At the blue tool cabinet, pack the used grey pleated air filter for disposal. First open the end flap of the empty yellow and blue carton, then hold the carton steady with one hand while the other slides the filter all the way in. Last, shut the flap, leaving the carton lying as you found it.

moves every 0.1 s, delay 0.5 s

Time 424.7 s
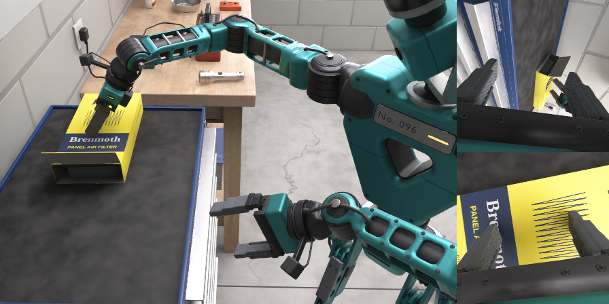C537 R416656487446584499499500600094e508616528 L499652388414544527458410514094e596614321

R503500489500502500460
R506500476500505501460
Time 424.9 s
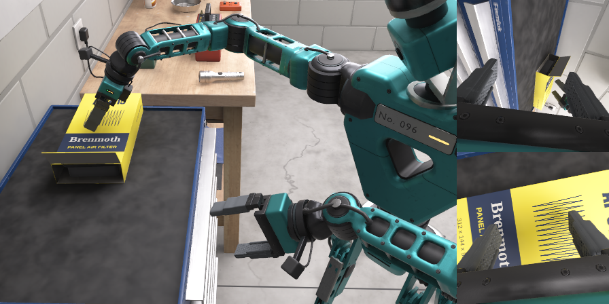C537 R416653487445584499499500600094e508616528 L499652388414544527458410514094e596614321

R508500465500507501460
R510499459500509501460
R511500456501509501460
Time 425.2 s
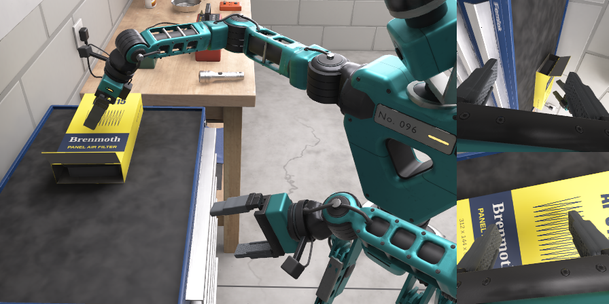C537 R416653487446584499499500600094e508616528 L499652388414544527458410514094e596614321

R511500457501509502460
R509499459500507501460
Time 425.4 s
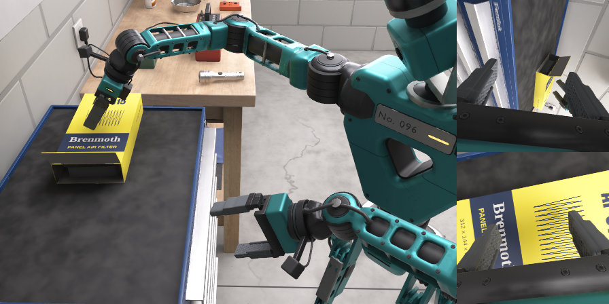C537 R417653484445584500501500600093e506616526 L499652388414544527458410514094e596614321

R506499462500505500460e481500473 Le500500501
R503500464500503500460e482499474
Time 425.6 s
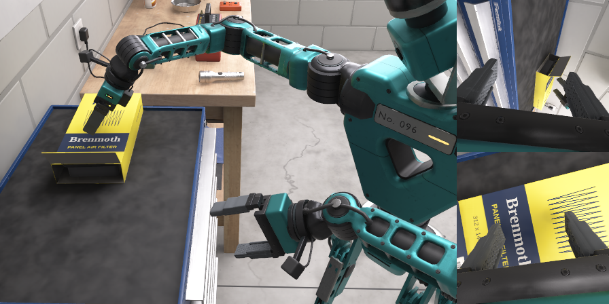C537 R419653476445583504507500600075e502616522 L499652388414544527458410514094e596614321

R501501467500501501465e485500476
R500508471e489502479
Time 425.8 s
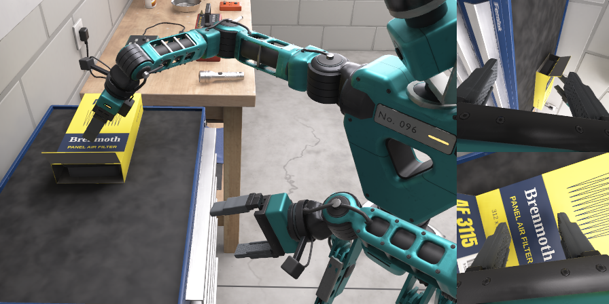C537 R421653466444583508514500599057e497617517 L499652388414544527458410514094e596614321

R500515475
R500523481
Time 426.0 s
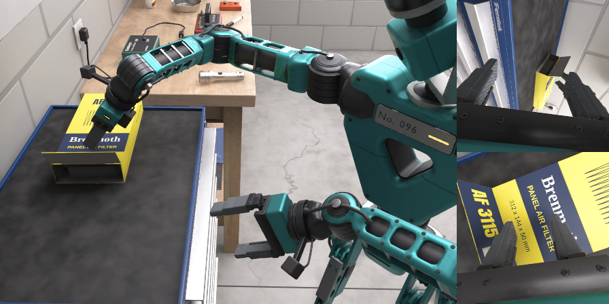C537 R423652457444582511519500598039e492618511 L499652388414544527458410514094e596614321

R500528489
R501529499
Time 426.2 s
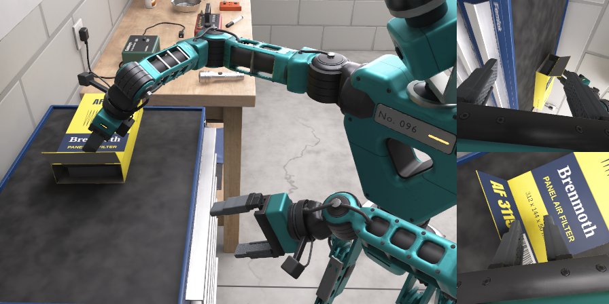C537 R424652449444582512521500598021e489618505 L499652388414544527458410514094e596614321

R501527506
R502519510
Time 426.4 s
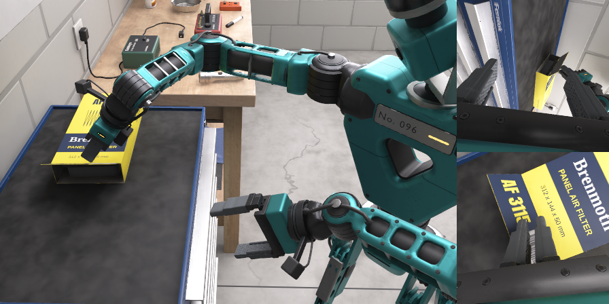C537 R424655443444582512521500598003e487618501 L499652388414544527458410514094e596614321

R503511512
R502504510
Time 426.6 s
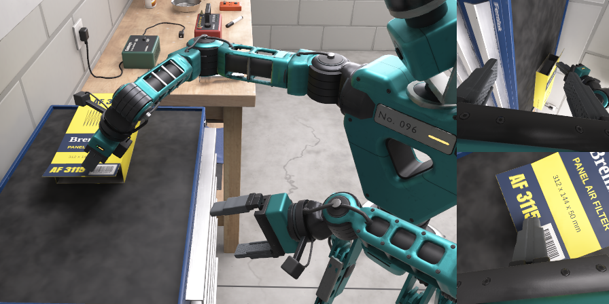C537 R423660439444582512521500598000e486620499 L499652388414544527458410514094e596614321

R500501506
R500497496
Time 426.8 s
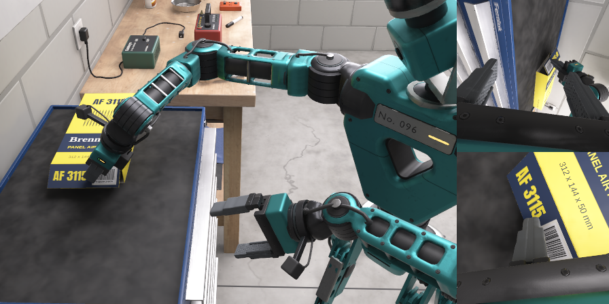C537 R424667440444582512521500598000e487621500 L499652388414544527458410514094e596614321

R500494486
R500493483
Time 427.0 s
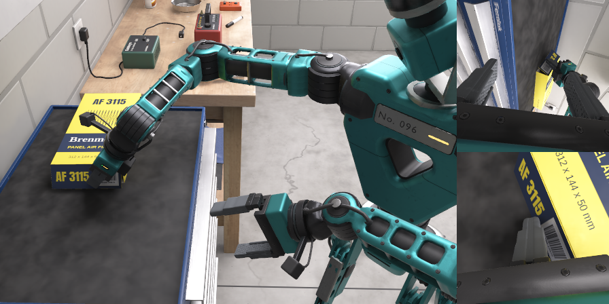C537 R424670442444582512521500598000e488622502 L499652388414544527458410514094e596614321

R500494487
R500496493
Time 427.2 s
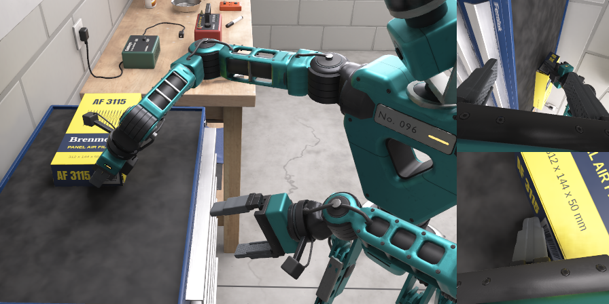C537 R424671444444582512521500598000e488622503 L499652388414544527458410514094e596614321

hold
hold
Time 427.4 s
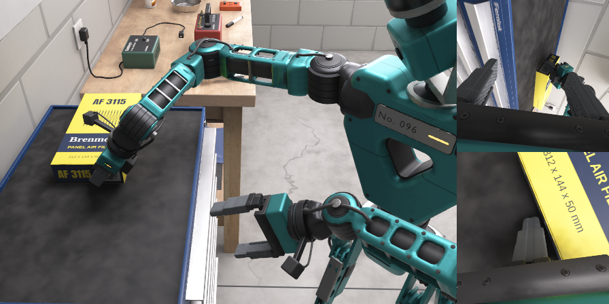C537 R424670442444582512521500598000e487622501 L499652388414544527458410514094e596614321

hold
R505490497500500500540
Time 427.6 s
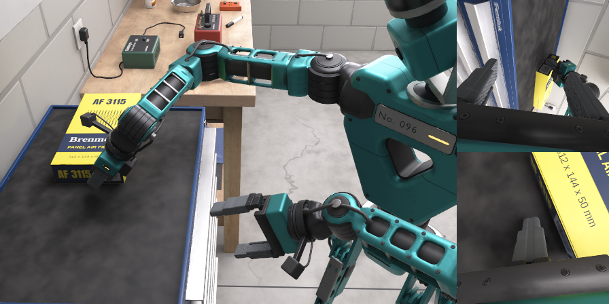C537 R424669439444582512521500598000e486622499 L499652388414544527458410514094e596614321

R510479493500500501540
R513471490500500502540
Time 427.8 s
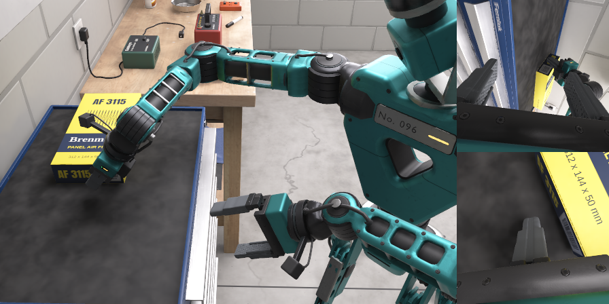C537 R424668438444582512521500598000e486622498 L499652388414544527458410514094e596614321

R514469490500500502540
R514468490501500502540e497490494
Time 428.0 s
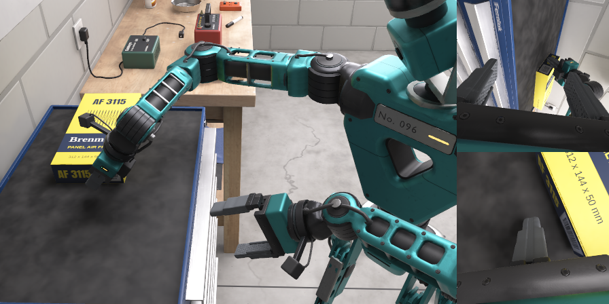C537 R424668438444582512521500598000e486622498 L499652388414544527458410514094e596614321

R514468490501500502540e496490492
R515468489501500502540e497490490
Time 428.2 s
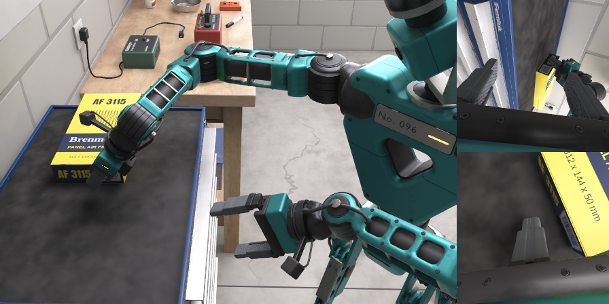C537 R427663436443581512521500598008e486621498 L499652388414544527458410514094e596614321

R514468490501500502540
R514468489500500502540
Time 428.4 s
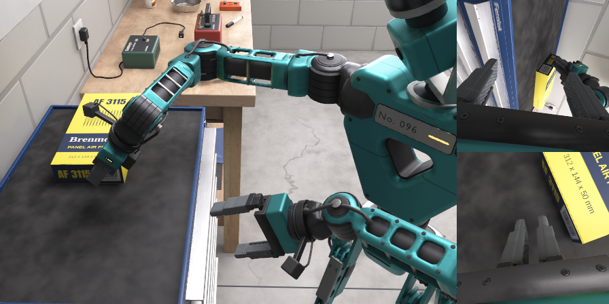C537 R430656434442580512521500598026e485619497 L499652388414544527458410514094e596614321

R514470490500500502532
R512475492
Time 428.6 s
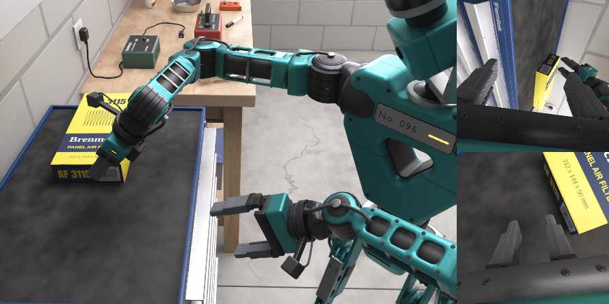C537 R433649432440579512520500598044e485617495 L499652388414544527458410514094e596614321

R508482494
R504490497
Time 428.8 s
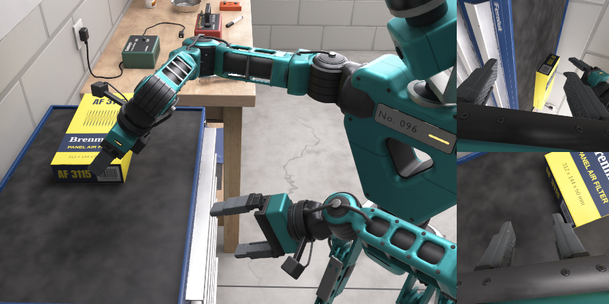C537 R436642429439578513520500598062e484615493 L499652388414544527458410514094e596614321

hold
R500500500500500501500
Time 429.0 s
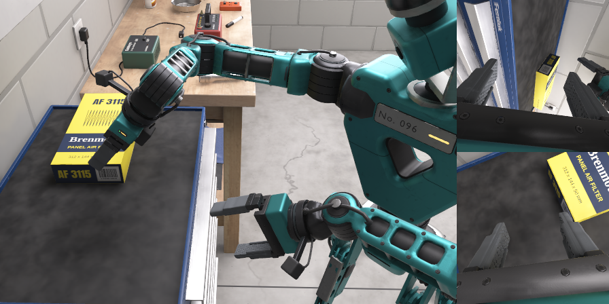C537 R439635427438577513520500598080e483613490 L499652388414544527458410514094e596614321

hold
hold
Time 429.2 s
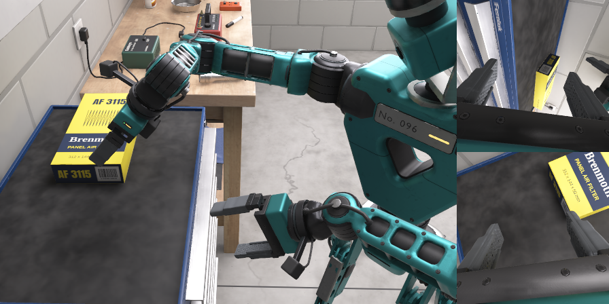C537 R441631426437577513520500598094e483612488 L499652388414544527458410514094e596614321

hold
hold
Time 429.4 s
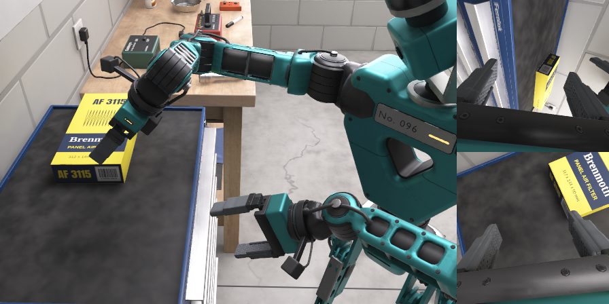C537 R442630426438577513520500598094e483611488 L499652388414544527458410514094e596614321

hold
hold
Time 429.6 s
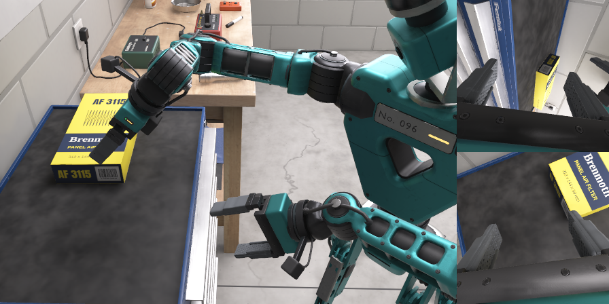C537 R442630426437576513520500598094e483611488 L499652388414544527458410514094e596614321

hold
hold
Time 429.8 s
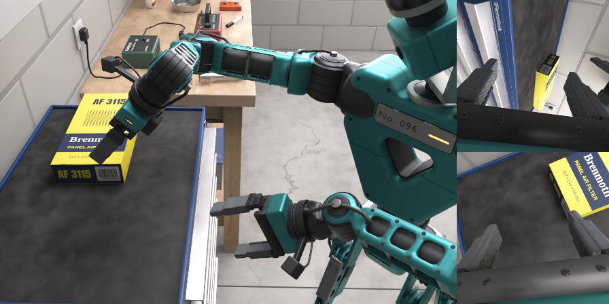C537 R442630426437576513520500598094e483611488 L499652388414544527458410514094e596614321

hold
hold
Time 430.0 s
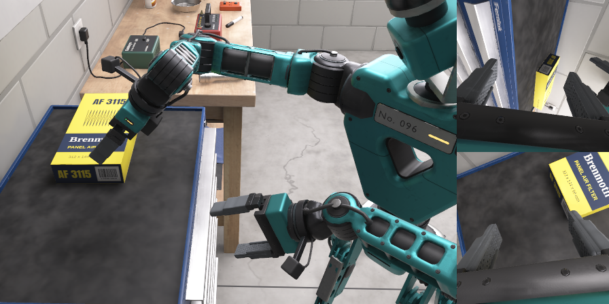C537 R442630426437576513520500598094e483611488 L499652388414544527458410514094e596614321

hold
hold
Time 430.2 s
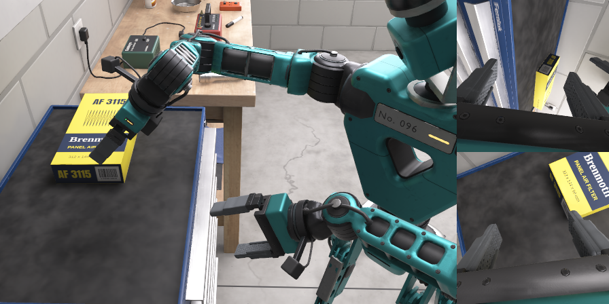C537 R441630426437576513520500598094e483611488 L499652388414544527458410514094e596614321

hold
hold
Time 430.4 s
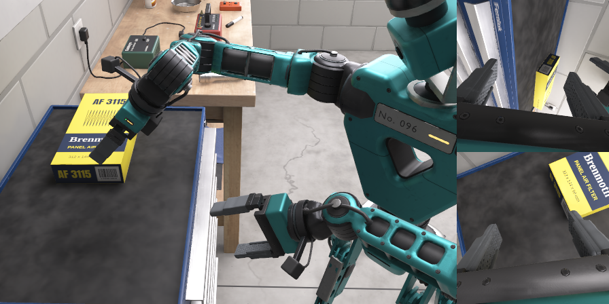C537 R441630426437576513520500598094e483611488 L499652388414544527458410514094e596614321

done
